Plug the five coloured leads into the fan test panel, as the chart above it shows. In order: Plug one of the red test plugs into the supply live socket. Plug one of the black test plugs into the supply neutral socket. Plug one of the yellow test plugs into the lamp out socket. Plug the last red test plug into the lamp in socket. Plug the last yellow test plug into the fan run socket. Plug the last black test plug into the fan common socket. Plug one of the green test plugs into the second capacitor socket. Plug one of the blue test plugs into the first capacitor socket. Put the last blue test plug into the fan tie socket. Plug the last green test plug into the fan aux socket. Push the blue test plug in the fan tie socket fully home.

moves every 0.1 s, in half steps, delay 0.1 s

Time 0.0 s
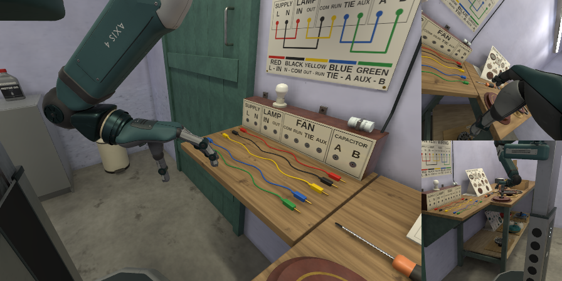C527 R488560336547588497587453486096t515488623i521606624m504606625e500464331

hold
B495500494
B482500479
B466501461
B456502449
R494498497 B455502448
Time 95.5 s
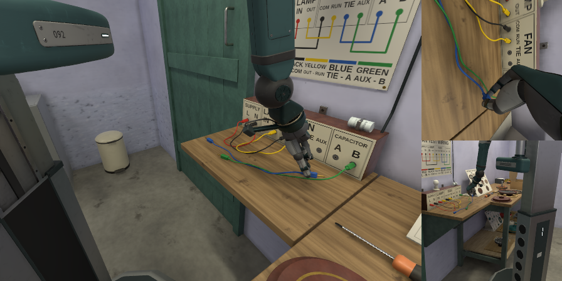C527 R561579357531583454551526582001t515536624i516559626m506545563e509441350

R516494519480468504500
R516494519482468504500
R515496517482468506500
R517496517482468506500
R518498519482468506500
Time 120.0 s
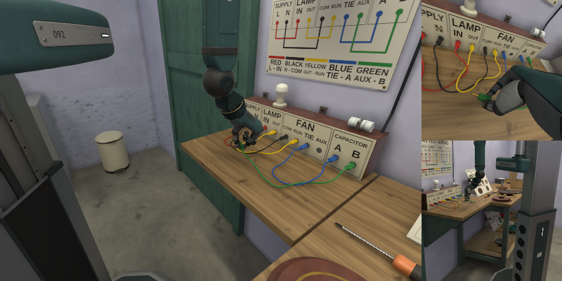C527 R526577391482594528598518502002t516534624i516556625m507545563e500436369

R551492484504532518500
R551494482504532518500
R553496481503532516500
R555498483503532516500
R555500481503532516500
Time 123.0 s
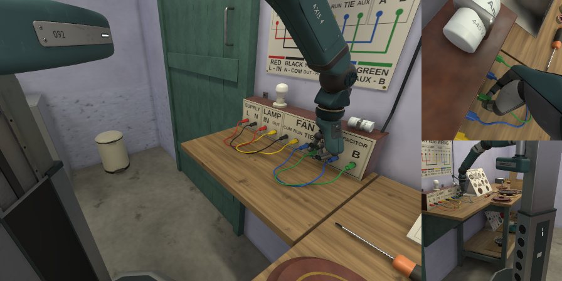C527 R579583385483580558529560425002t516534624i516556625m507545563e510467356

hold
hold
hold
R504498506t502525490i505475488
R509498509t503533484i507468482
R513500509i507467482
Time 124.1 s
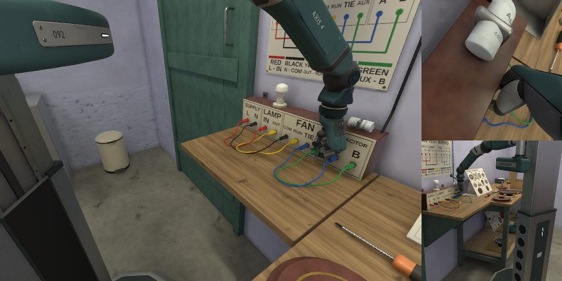C527 R582583388482580558528560425000t512537623i516558626m507545563e510473356

R511496507
R507494513t510529486i507464480
R507496515
R509500511
hold
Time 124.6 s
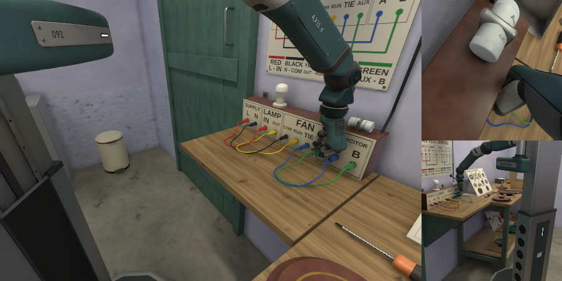C527 R582583388482580557528560425000t510538622i516558626m507545563e509476357

R511498507
Rt512529486i508463479
R506498505500500498500
hold
Ri508465480
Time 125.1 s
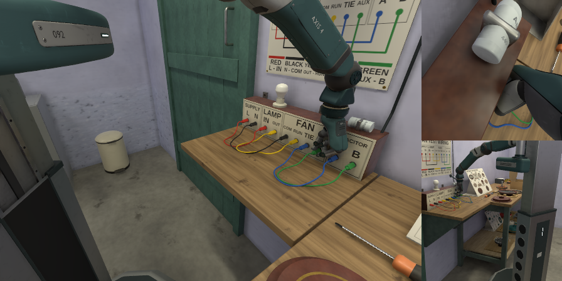C527 R583583388482580558528560425000t511537622i516558626m507545563e509477357

hold
R508498505
R510498505
hold
Rt513530486i508464480
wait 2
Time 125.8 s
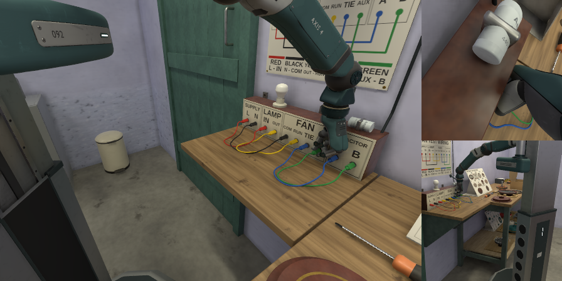C527 R583583388482580557528560425000t511537623i516557626m507545563e509478356

R504500504t507516494i503481492
R502500502t500501500i500501500
R502500502t500498500i500502500
R502498500t500496500i499504500
R503484490500504498500t502494500i499506499m500500502
R500470482501506494500t504494501m500497504
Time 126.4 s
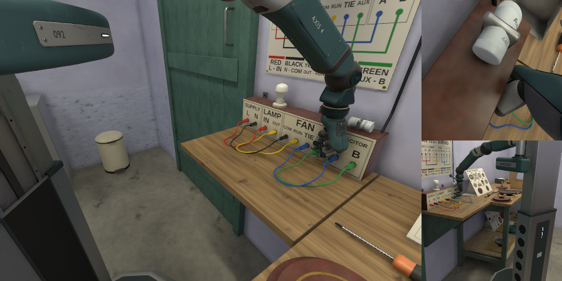C527 R584583388483580558529560425003t510534623i515560626m507545563e509476356

R487466487505508486500t504497501i500503499m500499507
R470474497508508475500m500500504
R457486508511510469500i500499500m500500503
R455498512513508467500m500500502
R459510516514506471500
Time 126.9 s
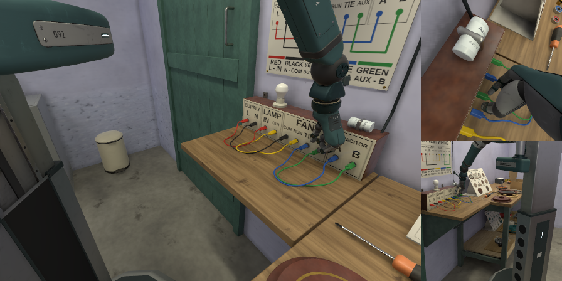C527 R579577387500578563533559427010t515529624i515565625m507543569e510454357

R467518517512506475500m500500502
R480524522509502483500m500500502
R490524525505500490500m500500502
R498524524504498496500m500500502
R504522522502498498500m499500502
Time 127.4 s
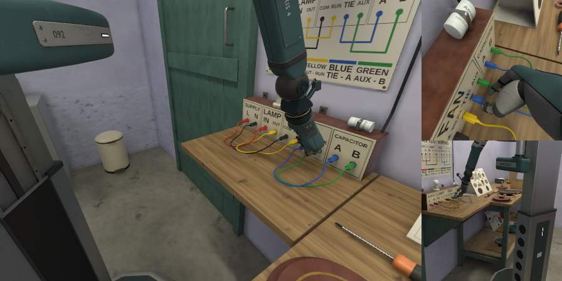C527 R573581392517570570543558431009t515529624i515564625m507543572e508452360

R503516516m499501502
hold
Rm500501501
hold
Ri500504501
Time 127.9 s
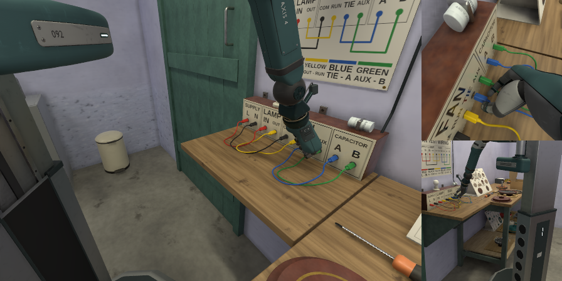C527 R573583393517569570544558432008t515529624i516561625m506543574e508454361

hold
R501504510i499505501
R501504510502500500500i499505501
R499504508506504496500i499505501
R495504506509510491500i499506501
R492506505515514487500
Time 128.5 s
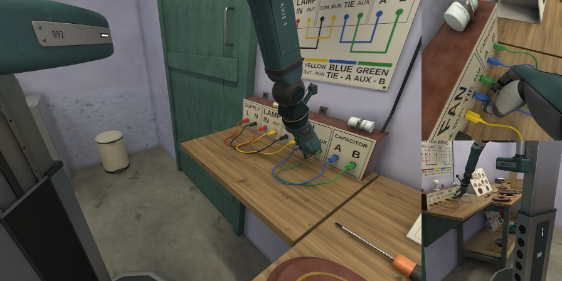C527 R573583394520568571544559432009t515529624i515562625m506544574e508455361

R492506503517516487500
R492506503515514489500
R494506504511510491500
R499508506508506495500
R501510506
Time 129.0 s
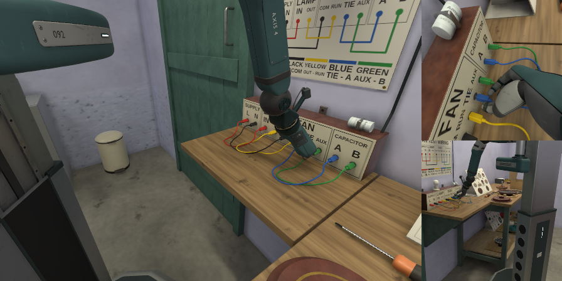C527 R573583394535556575543562434010t515529624i516564626m506544574e508456362

hold
hold
hold
R499508510
R499510512
R499510512
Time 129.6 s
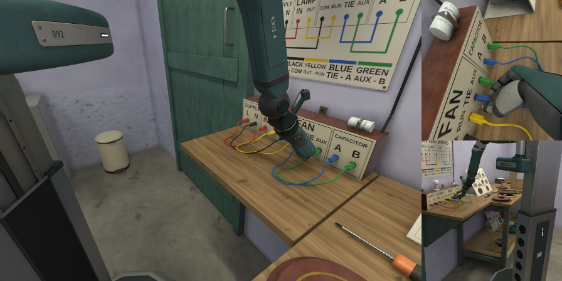C527 R574583394537554576543562435009t515529624i515564625m506544574e508457362

hold
hold
Rt501504500i500497500
Ri500496500
Rt500504500i500495500
Rt500503500i500496500
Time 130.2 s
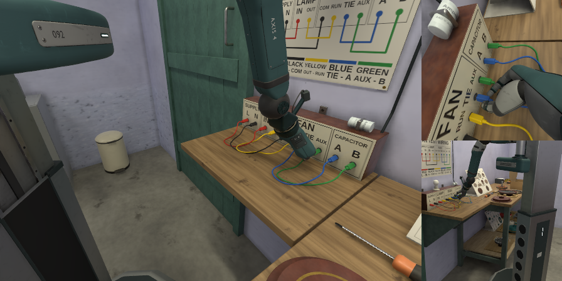C527 R574584394536554576543562435004t515532624i516559625m506544574e508458362

Rt500499500i500499500
Rt500507498i501493497m500500498
Rt501514496i502486495m500500497
Rt502518494i503483493m500500497
Ri503484494m500500497
Rm500500497
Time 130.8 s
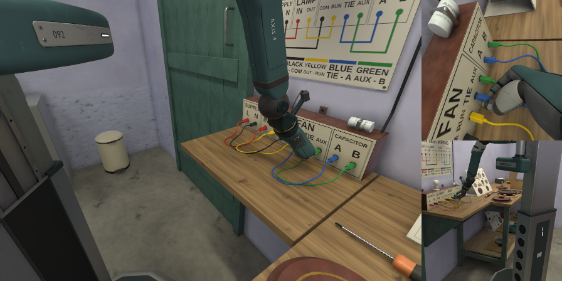C527 R574584395536554576543563435001t515534624i516557625m506544572e508458362

Rm500500497
Rm500500497
hold
Rm500500497
hold
Rt502519493i503480492m500500497
Rt503530487i505470485m500500497
R503502506t504533484i506467481
R505502508m500501498
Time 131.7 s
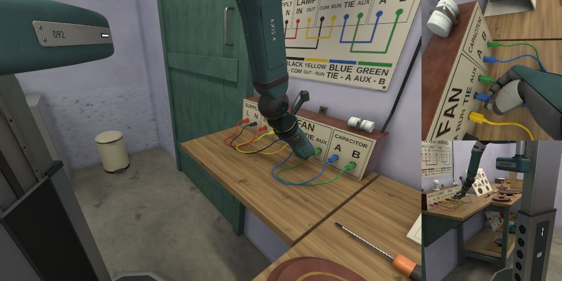C527 R573584395536554576542563435001t516535624i518557625m506544564e508458362

R507500509t504534483i506467481
R507498513
R508498517502500500500
R511498515
R515500515
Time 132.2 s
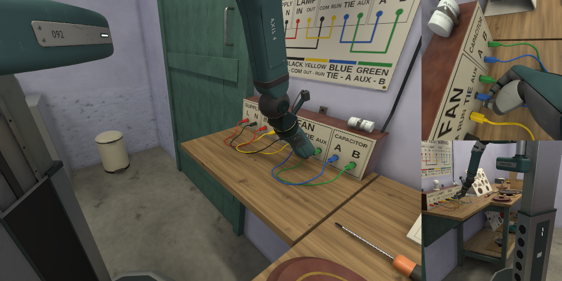C527 R574584395536554576542563435000t515536623i516557625m506545563e508458363

R515500517
R514498519
hold
R515500517
hold
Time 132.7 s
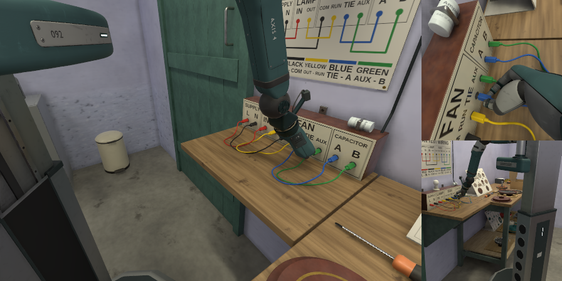C527 R574584396536554576541563435000t514536623i516557625m506545563e508458363

hold
R512496517
R508492517
R508492519
hold
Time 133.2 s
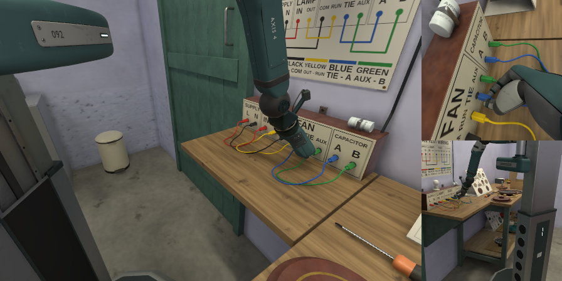C527 R574584396536554576541563435000t514537623i516558626m506545563e508458363

R513500513
R517506507500498498500
R517500509
R513494513
R512498517
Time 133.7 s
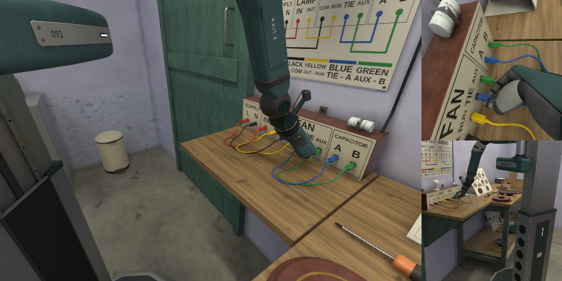C527 R574584395536555576542563434000t513537623i516558626m506545563e508458362

R510502521
R506500518
R507494515
R509496513
R509500511
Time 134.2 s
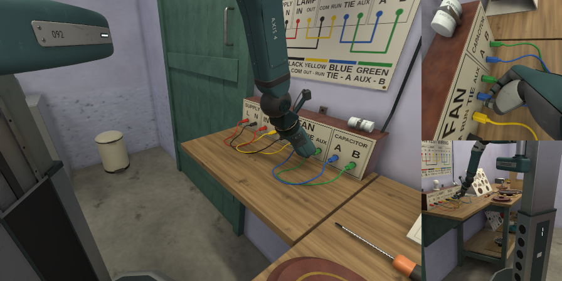C527 R575584396536555576542563435000t514537623i516558626m506545563e508458363

hold
R509500511
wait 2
R505500508t505529486i507468483m500499501
R502500504t503515494i504482492m500498504
R500500504t501499500i500499499m500500506
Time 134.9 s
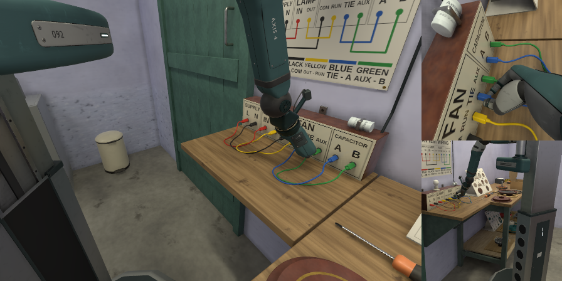C527 R575584396536555576542563435000t514537623i516558626m506545563e508458363

R500498504t501493501i499506500m500499506
R496488496500500500500t500492501i498507500m500500506
R485480485500502500500t500493501i498506500m500500503
R468472481498498496500t500497501i499505500m500500503
R454468482495490492500i499503499m500500502
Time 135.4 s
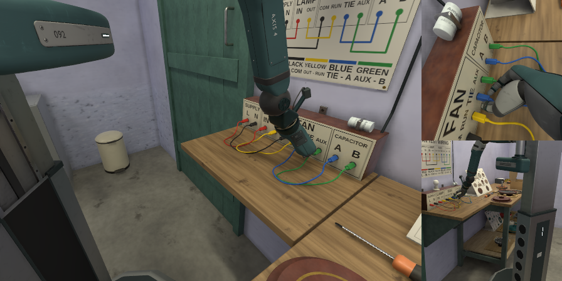C527 R573582395537554575542563434010t515529624i516564625m506544571e508455362

R443468491491482491500t500501500i499500500
R434470500487476489500i500499500m500500502
R430470506487472487500i500498501
R428470506487472485500i500498500
R428470506487472485500
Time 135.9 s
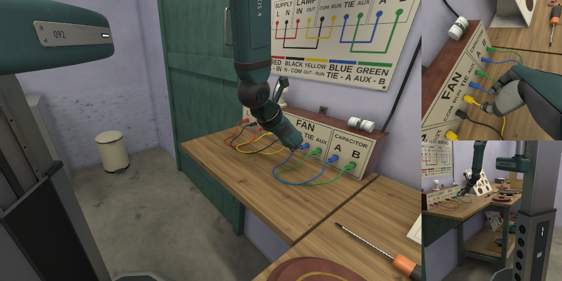C527 R558573392529558576558553438011t515529625i515566625m507544574e506444362

R428470506487474485500
R430470506489476487500
R434470504493482491500
R446476503496488494500
R462482503
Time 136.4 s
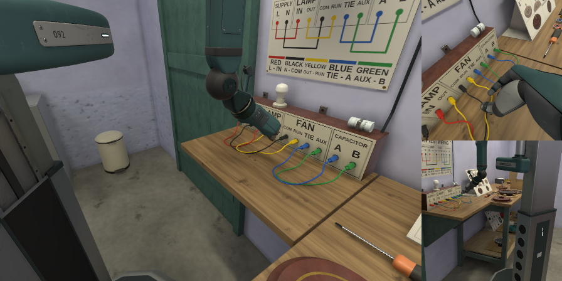C527 R539566392520563575576538448010t515529625i515564625m507544574e502435365

R480492502500498500500
hold
hold
R500500502
hold
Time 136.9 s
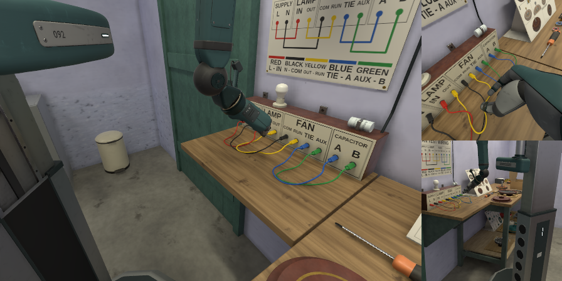C527 R534563392518563575578537450010t515529625i515564625m507544574e500433366

hold
hold
hold
hold
hold
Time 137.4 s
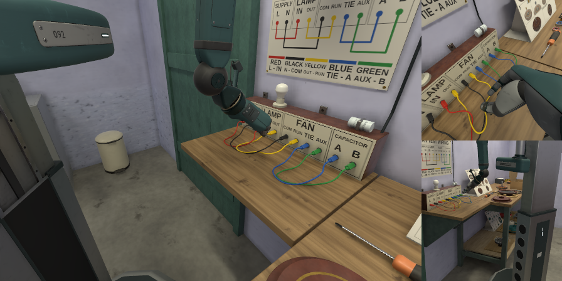C527 R534563392518563575578537450010t515529625i515564625m507544574e500433366

done
